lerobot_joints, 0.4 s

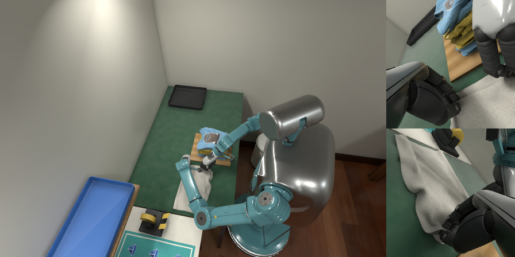R joints 37 25 -62 114 22 -66 25, 415 -5 14, 5 4 -100, 71 70 6, 1, tips 16 42 122, 21 56 124, 4 59 124. L joints 55 20 -58 80 59 -59 -19, 534 32 14, 0 1 -100, -45 89 1, 0, tips 16 -42 122, 21 -56 124, 4 -58 123. Torso joints 283. Base. Camera 198 575 1195, 28 -55 -78, -92 -40 -5
{"right_j1.pos": 37.4, "right_j2.pos": 25.3, "right_j3.pos": -61.6, "right_j4.pos": 113.8, "right_j5.pos": 22.2, "right_j6.pos": -65.7, "right_j7.pos": 24.6, "right_grip.pos": 1, "right_thumb_x.pos": 16.2, "right_thumb_y.pos": 41.8, "right_thumb_z.pos": 122.1, "right_index_x.pos": 20.9, "right_index_y.pos": 56.2, "right_index_z.pos": 123.8, "right_middle_x.pos": 3.9, "right_middle_y.pos": 58.9, "right_middle_z.pos": 123.9, "left_j1.pos": 54.8, "left_j2.pos": 19.8, "left_j3.pos": -58.4, "left_j4.pos": 80.0, "left_j5.pos": 58.8, "left_j6.pos": -58.6, "left_j7.pos": -18.9, "left_grip.pos": 0, "left_thumb_x.pos": 15.9, "left_thumb_y.pos": -41.7, "left_thumb_z.pos": 121.6, "left_index_x.pos": 20.8, "left_index_y.pos": -55.9, "left_index_z.pos": 123.8, "left_middle_x.pos": 4.0, "left_middle_y.pos": -57.6, "left_middle_z.pos": 123.4, "t1.pos": 282.6, "forward.pos": 0.0, "left.pos": 0.0, "turn_left.pos": 0.0}

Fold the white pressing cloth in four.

{"right_j1.pos": 37.5, "right_j2.pos": 24.9, "right_j3.pos": -61.7, "right_j4.pos": 112.9, "right_j5.pos": 22.3, "right_j6.pos": -65.5, "right_j7.pos": 24.4, "right_grip.pos": 0, "right_thumb_x.pos": 17.2, "right_thumb_y.pos": 52.0, "right_thumb_z.pos": 118.2, "right_index_x.pos": 20.1, "right_index_y.pos": 49.1, "right_index_z.pos": 121.9, "right_middle_x.pos": 3.9, "right_middle_y.pos": 55.1, "right_middle_z.pos": 122.8, "left_j1.pos": 54.6, "left_j2.pos": 19.8, "left_j3.pos": -58.5, "left_j4.pos": 79.3, "left_j5.pos": 58.9, "left_j6.pos": -58.5, "left_j7.pos": -19.4, "left_grip.pos": 0, "left_thumb_x.pos": 17.0, "left_thumb_y.pos": -51.9, "left_thumb_z.pos": 118.1, "left_index_x.pos": 19.9, "left_index_y.pos": -47.6, "left_index_z.pos": 121.2, "left_middle_x.pos": 4.8, "left_middle_y.pos": -53.3, "left_middle_z.pos": 122.9, "t1.pos": 282.4, "forward.pos": 0.1, "left.pos": 0.0, "turn_left.pos": 0.0}
